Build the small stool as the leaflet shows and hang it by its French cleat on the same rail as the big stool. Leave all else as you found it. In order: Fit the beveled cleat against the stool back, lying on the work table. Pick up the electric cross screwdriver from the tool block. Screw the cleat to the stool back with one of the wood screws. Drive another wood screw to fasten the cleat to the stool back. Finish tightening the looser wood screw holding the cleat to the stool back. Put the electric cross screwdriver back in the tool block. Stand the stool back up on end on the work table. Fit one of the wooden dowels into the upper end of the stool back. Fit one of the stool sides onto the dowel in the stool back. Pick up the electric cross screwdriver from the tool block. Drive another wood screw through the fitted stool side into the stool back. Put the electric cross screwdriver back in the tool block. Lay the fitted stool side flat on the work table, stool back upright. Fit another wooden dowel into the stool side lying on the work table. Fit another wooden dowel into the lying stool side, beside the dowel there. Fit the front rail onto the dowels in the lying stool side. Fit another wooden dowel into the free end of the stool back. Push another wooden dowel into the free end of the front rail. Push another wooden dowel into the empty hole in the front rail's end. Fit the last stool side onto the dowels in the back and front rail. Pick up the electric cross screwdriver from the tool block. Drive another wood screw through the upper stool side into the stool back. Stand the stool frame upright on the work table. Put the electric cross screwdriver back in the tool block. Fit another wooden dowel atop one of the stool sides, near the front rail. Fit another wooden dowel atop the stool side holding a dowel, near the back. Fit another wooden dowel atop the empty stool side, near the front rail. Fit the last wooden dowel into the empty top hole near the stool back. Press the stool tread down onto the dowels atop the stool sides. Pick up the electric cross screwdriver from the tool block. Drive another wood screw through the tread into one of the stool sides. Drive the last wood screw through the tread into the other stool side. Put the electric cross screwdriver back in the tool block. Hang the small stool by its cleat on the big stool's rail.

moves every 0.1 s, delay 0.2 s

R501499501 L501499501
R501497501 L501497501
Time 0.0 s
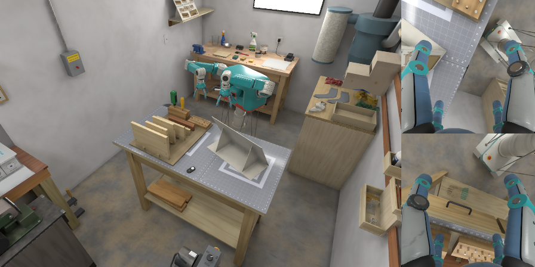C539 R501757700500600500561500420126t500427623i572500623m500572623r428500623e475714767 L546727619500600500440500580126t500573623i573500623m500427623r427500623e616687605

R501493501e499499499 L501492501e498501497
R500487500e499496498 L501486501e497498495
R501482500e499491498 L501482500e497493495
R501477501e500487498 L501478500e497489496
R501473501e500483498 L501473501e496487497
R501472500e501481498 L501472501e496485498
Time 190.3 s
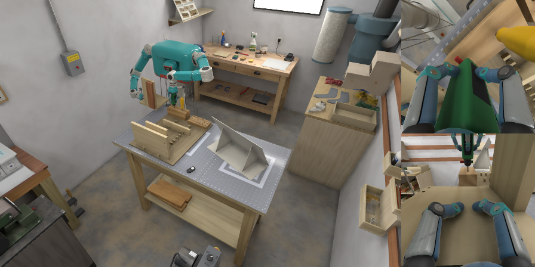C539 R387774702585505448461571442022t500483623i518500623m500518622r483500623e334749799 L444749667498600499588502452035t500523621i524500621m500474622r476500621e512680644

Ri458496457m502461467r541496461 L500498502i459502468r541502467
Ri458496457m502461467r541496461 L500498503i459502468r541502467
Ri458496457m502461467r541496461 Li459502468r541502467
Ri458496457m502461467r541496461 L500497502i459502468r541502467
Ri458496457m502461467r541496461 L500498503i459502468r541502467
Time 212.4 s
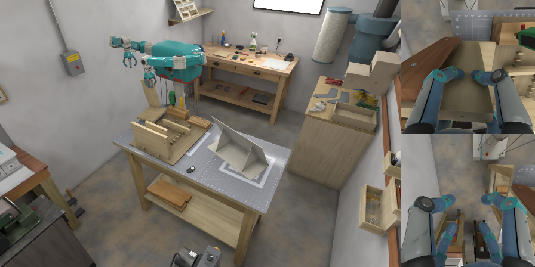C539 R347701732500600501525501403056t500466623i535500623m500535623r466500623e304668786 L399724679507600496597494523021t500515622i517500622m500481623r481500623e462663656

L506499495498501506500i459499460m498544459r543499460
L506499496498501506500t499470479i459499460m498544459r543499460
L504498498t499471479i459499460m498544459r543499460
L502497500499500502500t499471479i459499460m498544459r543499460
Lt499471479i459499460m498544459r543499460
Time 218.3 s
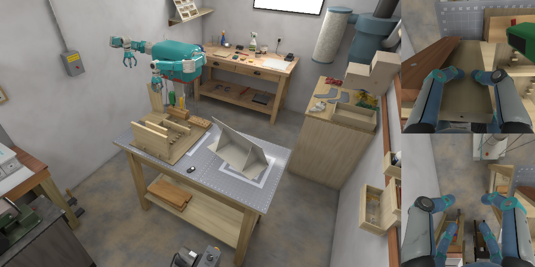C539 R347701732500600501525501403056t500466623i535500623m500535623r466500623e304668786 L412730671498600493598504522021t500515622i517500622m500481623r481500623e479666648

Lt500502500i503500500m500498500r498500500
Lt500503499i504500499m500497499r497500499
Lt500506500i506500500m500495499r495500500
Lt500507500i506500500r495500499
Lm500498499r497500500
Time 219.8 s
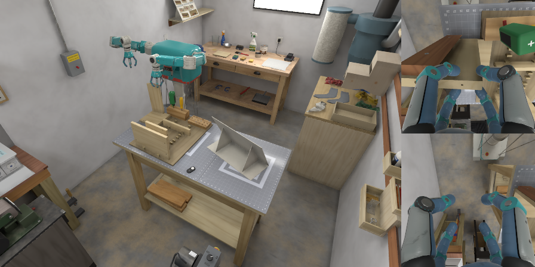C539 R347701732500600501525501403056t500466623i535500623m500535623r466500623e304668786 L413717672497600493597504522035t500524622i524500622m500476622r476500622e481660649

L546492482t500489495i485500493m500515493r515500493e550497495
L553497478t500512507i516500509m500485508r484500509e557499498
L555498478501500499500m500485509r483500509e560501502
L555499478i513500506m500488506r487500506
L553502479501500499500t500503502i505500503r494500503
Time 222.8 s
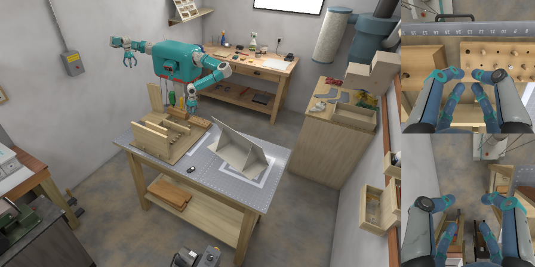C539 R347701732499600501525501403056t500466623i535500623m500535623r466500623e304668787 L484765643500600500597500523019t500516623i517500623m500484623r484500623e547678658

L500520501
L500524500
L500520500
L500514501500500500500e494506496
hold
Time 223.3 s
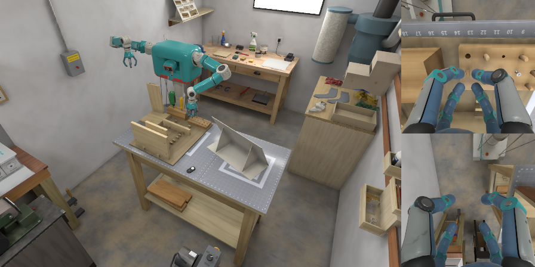C539 R347701732499600501525501403056t500466623i535500623m500535623r466500623e304668787 L484773643500600500597500523019t500516623i517500623m500484623r483500623e545683656

L500501500
hold
Lt500496500i495500500m500505500r505500500
hold
Lt500496500i495500500m500505500r505500500
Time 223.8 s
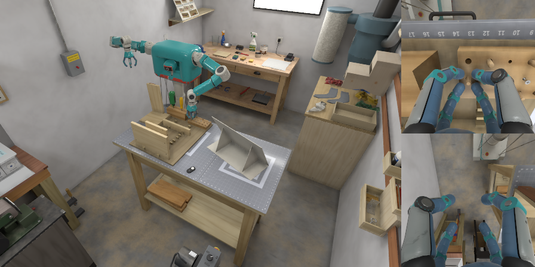C539 R347701732499600501525501403056t500466623i535500623m500535623r466500623e304668787 L483777643500600500597500523019t500516623i517500623m500484623r484500623e543685655

Lt500496500i495500500m500505500r505500500
Lt500496500i495500500m500505500r505500500
L501499501t500496500i495500500m500505500r501500500
Lt500495500i494500499m500506499
Lt500496498i494500496m500507496r507500496
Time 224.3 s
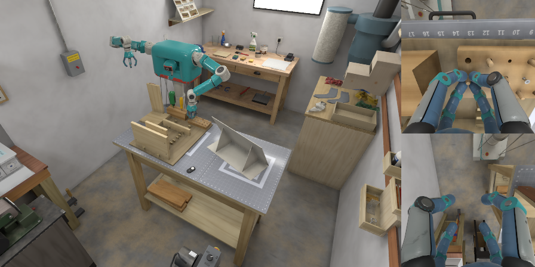C539 R347701732500600501525501403056t500466623i535500623m500535623r466500623e304668787 L483777643500600500597500523007t500510623i510500624m500490624r489500624e543684655

Lt500490493i485500490m500516490r518500490
Lt500484488i477500483m500524482r525500483
Lt500483488i476500482m500525481r525500482
Lt500484489i477500483m500524482r524500483
hold
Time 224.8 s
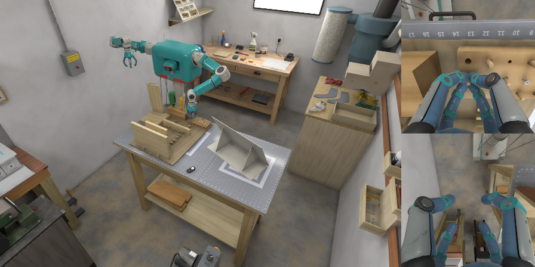C539 R347701732499600501525501403056t500466623i535500623m500535623r466500623e304668787 L483777643500600500597500523002t500508622i507500623m500493623r492500623e543685655

hold
L500491500
L500483500
L497473498
L493466494500499500500
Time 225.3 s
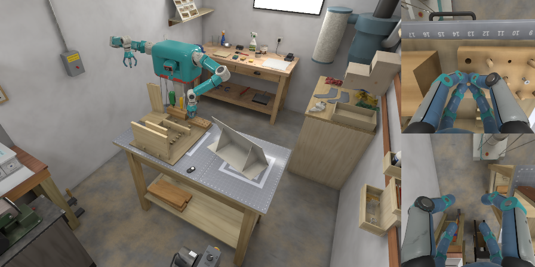C539 R347701732500600501525501403056t500466623i535500623m500535623r466500623e304668787 L483776643500600500597500523002t500508622i507500622m500493623r492500623e544684655

L483466482500497499500
L472471471500496499500
L465475463500496499500
L463478461500495499500
L462480463499494499500e458499483
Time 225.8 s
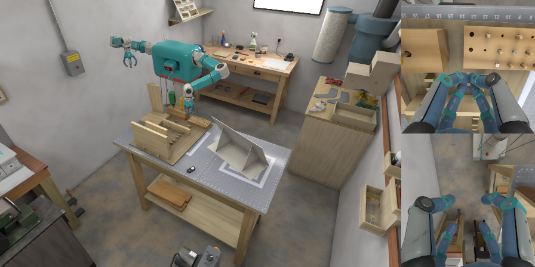C539 R347701733499600501525501403056t500466623i535500623m500535623r466500623e304668787 L476761635501600500596499527002t500508622i507500622m500493623r492500623e540679653

L461482467499495499500e456499485
L459488475499495499500
L458495483499494499500
L456503493499494498500
L454510502499495498500
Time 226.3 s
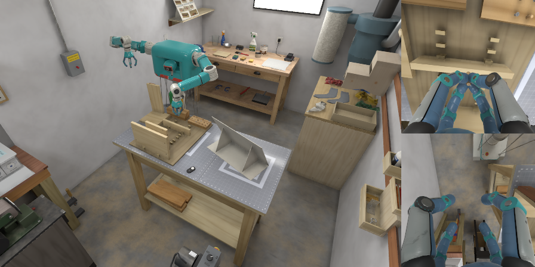C539 R347701732499600501525501403056t500466623i535500623m500535623r466500623e304668787 L455752616503600500593497536002t500508622i507500622m500493623r492500623e518680645

L452517510498495499500
L451521516498495499500
L450523519499495499500
L451524519499495499500e448517512
L459524516499495499500e456516515
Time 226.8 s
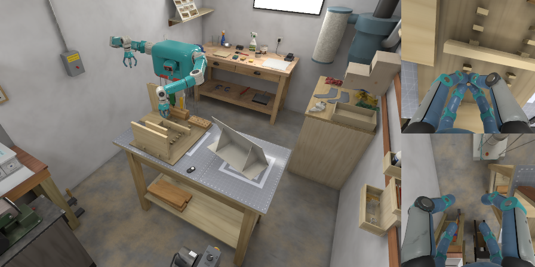C539 R347701732499600501525501403056t500466623i535500623m500535623r466500623e304668787 L430759618507600499589495545002t500508622i507500622m500493623r492500623e492687644

L469522512499496500500e464516514
L484514507
L496504503
L501499501500500500500
hold
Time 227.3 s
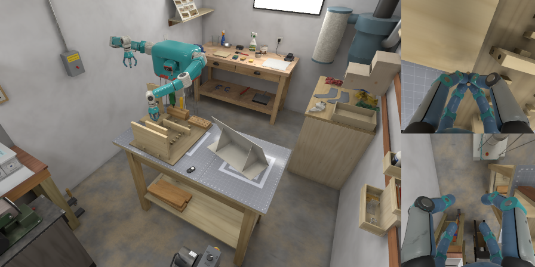C539 R347701732500600501525501403056t500466623i535500623m500535623r466500623e304668786 L410771625508600498585494552002t500508622i507500622m500493623r492500623e471696650

hold
B500500499
Lt500484489i478501484m499524482r524501484 B499500491
B498500475
L500498502 B497500456
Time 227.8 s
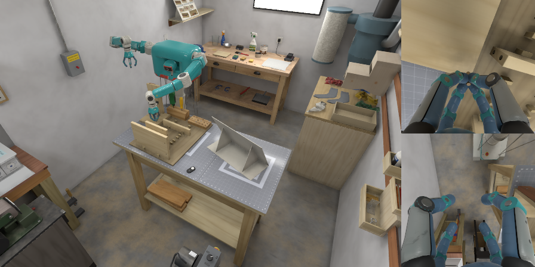C539 R347701732500600501525501403056t500466623i535500623m500535623r466500623e304668786 L410771625508600498585494552002t500508622i507500622m500493623r492500623e471696650

R500498504 B495499443
L499498502 B494497437
L499499500 B495495435
B496493437
B496491447
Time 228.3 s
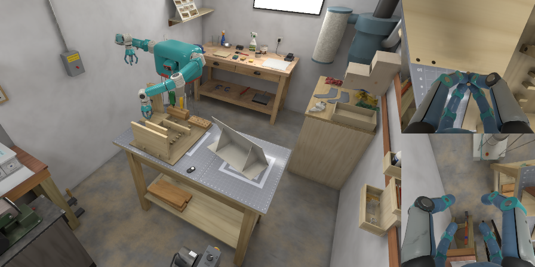C539 R346701749500600501510501401056t500466623i535500623m500535623r466500623e312668809 L392771633508600497592494538002t500508622i507500622m500493623r492500623e455696649

B497489461
B498487477
R501499500 L502499500
R501499499 L503498499
L502498500
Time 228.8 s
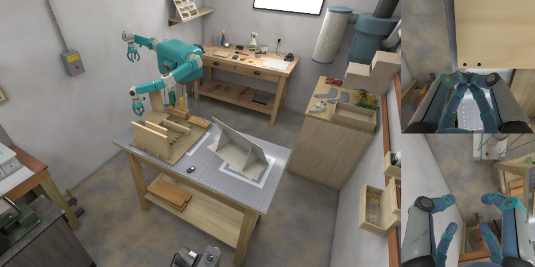C539 R347701765500600501495501400056t500466623i535500623m500535623r466500623e322668829 L375771643508600496597494524002t500508622i507500622m500493623r492500623e440696649

hold
hold
Li478501485m499524482r524501484
hold
hold
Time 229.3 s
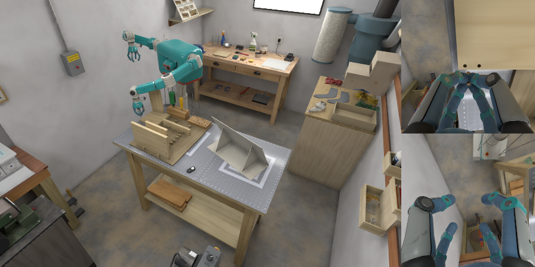C539 R348701765500600501494501400056t500466623i535500623m500535623r466500623e323668830 L375771643507600496597494523002t500508622i507500622m500493623r492500623e440696649

Li478501485m499524482r523501484
L501499501i478501485m499524482r523501484 B500500500
L499506501i478501485m499524482r523501484
L499513503i478501485m499524482r523501484
L500512500i478501485m499524482r524501484
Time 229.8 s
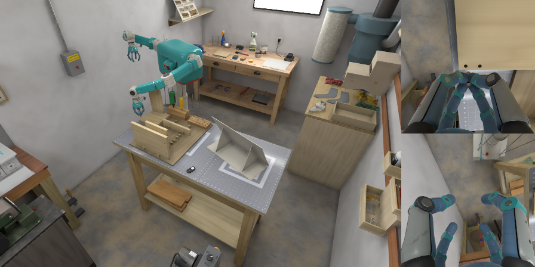C539 R348701766500600501494501400056t500466623i535500623m500535623r466500623e324668831 L375771644508600496597493523002t500508622i507500622m500493623r492500623e440696650

R499499498 L500506499i478501485m499524482r524501484
R500499498 L501500499499499501500t500483489i478501485m499524482r523501484
Li478501485m499524482r523501484
Li478501485m499524482r523501484
Li478501485m499524482r524501484
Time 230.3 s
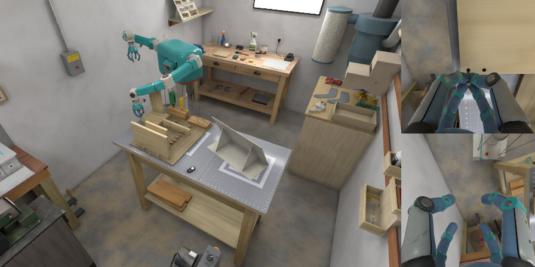C539 R347701765500600501493501400056t500466623i535500623m500535623r466500623e324668831 L374776644507600496597494523002t500508622i507500622m500493623r492500623e439699651

L500500500i478501485m499524482r524501483
R501499501 L501502500i478501485m499524482r524501483
L501503501i478501485m499524482r523501483
R502498502 L501504502i478501485m499524482r523501483
R501498502 L500504501i478501485m499524482r523501484
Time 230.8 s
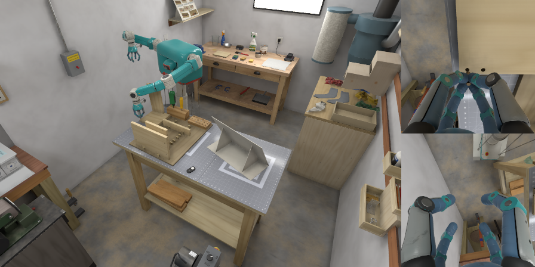C539 R347701765500600501494501400056t500466623i535500623m500535623r466500623e323668830 L374777643507600495597494524002t500508622i507500622m500493623r492500623e439699651

L500505500i478501485m499524482r523501484
L501505501i478501485m499524482r523501484
R501499501 L501504501t500483488i478502485m499524482r523501484
L501504500i478502485m499524482r523502484
L502505500i478502485m499524482r523502484
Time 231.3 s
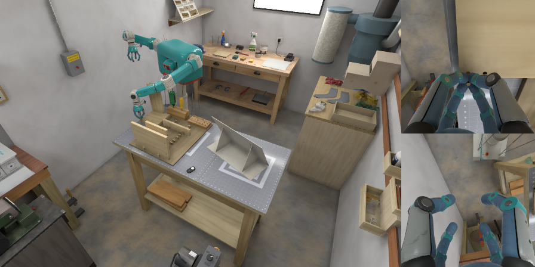C539 R347701765500600501494501400056t500466623i535500623m500535623r466500623e324668830 L374780644507600495597494524002t500508622i507500622m500493623r492500623e439701652

L502506500i478502485m499524482r523502484
L502508500i478502485m499524482r523502484
L502509500i478502485m499524482r523502484
L502509500i478502485m499524482r523502484
L502509500i478502485m499524482r523502484
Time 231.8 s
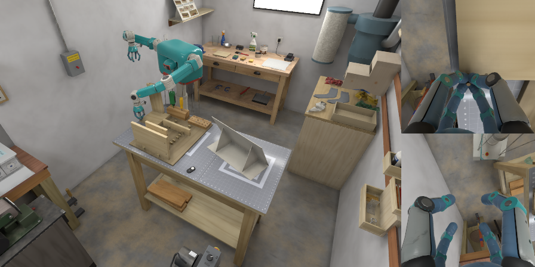C539 R348701766500600501494501400056t500466623i535500623m500535623r466500623e324668830 L374781644506600495597495524001t500508622i507500622m500493622r492500623e438702653

Li478502485m499524483r523502485
Li478502485m499523483r523502484
Li478502485m499523483r523502484
L502507500501501499500t500485491i481502488m499520486r520502487
L502506500t500494497i492501496m500509495r509501496
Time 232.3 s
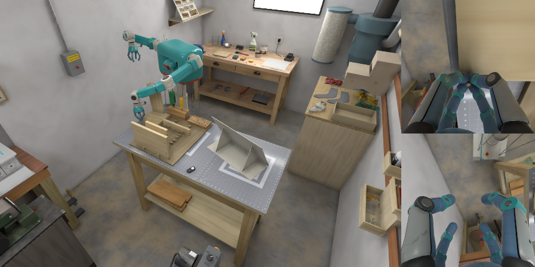C539 R348701766500600501494501400056t500466623i535500623m500535623r466500623e324668830 L374782643506600495597495524001t500508622i507500622m500493622r492500622e438703653

L502503500t500501500i501500500m500499500r499500500
L502501500t500502500i502500500m500498500r498500500
L502498501t500503500i503500500m500498500r498500500
L502486501m500498500r498500500
L504473500
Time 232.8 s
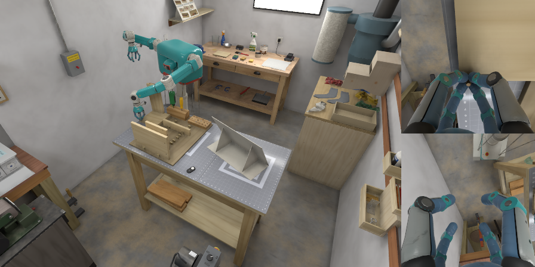C539 R348701766500600501494501400056t500466623i535500623m500535623r466500623e324668830 L374782643507600496597494523006t500510622i509500623m500491623r490500623e438703653

L520472496i501500500m500499499e522478476
L540479490500500501500t500501500i503500500m500497500r497500500e539478465
L554484485t500502500
L559487485501500501500t500502501i503500501m500497501r497500500
L560487485
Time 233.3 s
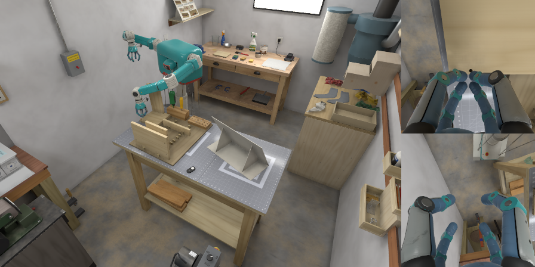C539 R347701766500600501494501400056t500466623i535500623m500535623r466500623e324668830 L383772641506600495597495523010t500512622i512500623m500488622r488500623e448695643

L559488485502500501500t500501500
L559488485t500501500i501500500m500499500
L560488485i501500500m500499500r499500500e556481491
L560488484501500500500t500501500e555478497
L560488485e558480502
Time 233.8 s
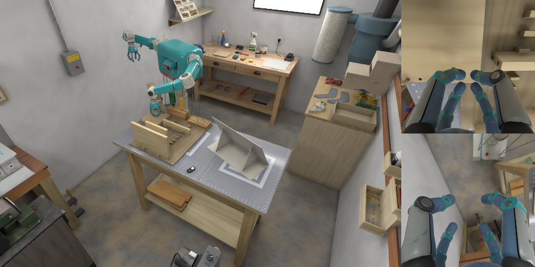C539 R347701766500600501494501400056t500466623i535500623m500535623r466500623e324668830 L415766633504600497597497523015t500514623i514500623m500486623r485500623e480687630

L560488486501500501500
L559489486t500501500i501500500m500499500
L558491490
L556494498501500501500i501500500m500499500r499500500
L554497508t500501500
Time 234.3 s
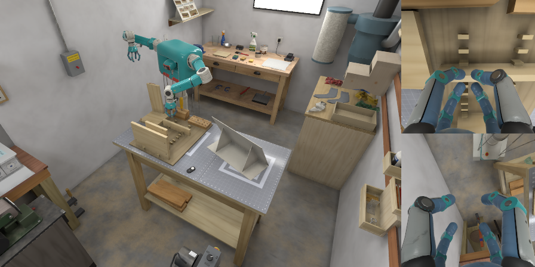C539 R348701765500600501494501400056t500466623i535500623m500535623r466500623e324668830 L447760625503600498597498523017t500515623i515500623m500485623r484500623e511676632

L553501516
L550505525
L548508532501500501500
L544509534
L538508531
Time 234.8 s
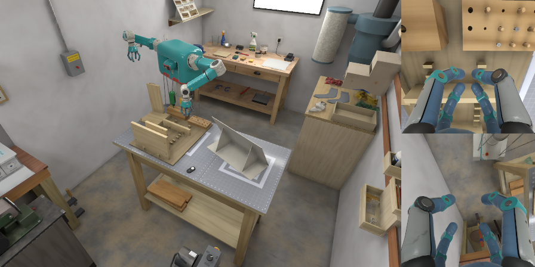C539 R348701766500600501494501400056t500466623i535500623m500535623r466500623e324668830 L476760630502600499597499523019t500517623i516500623m500484623r484500623e534667644

L528506524
L517504515
L508502507
L503500502
hold
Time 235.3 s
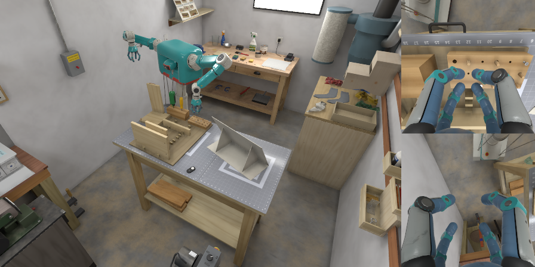C539 R348701766500600501494501400056t500466623i535500623m500535623r466500623e324668830 L493764645500600500597500523019t500517623i516500623m500484623r484500623e544660655

hold
hold
L500499500500500501500
hold
hold
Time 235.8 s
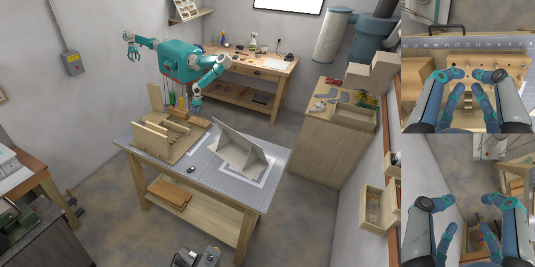C539 R348701766500600501494501400056t500466623i535500623m500535623r466500623e324668830 L494764645501600500597499523019t500517623i516500623m500484623r484500623e544660655

L500506500
L500514500
L501521500
L501524500
L500521501
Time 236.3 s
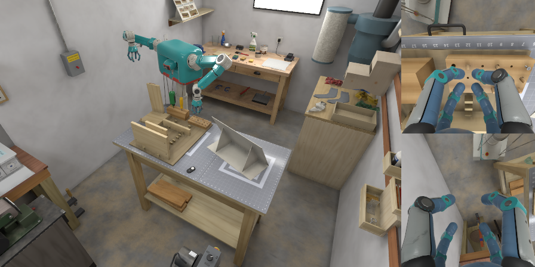C539 R348701766500600501494501400056t500466623i535500623m500535623r466500623e324668830 L494767645500600500597500523019t500517623i516500623m500484623r484500623e543662654

L500514502
L501506501
hold
L500499500
Lt500496500i495500500m500505500r504500500
